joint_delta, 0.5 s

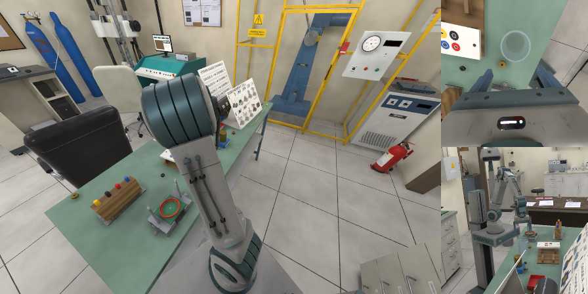R joints -23 17 -45 115 14 52 15, 468 -121 1014, 2 -3 -100, -69 -72 1, 97. Torso joints 509. Base. Camera -8 101 1528, 61 -44 -66, -58 -81 0

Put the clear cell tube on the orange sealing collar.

R583564525456550508411500
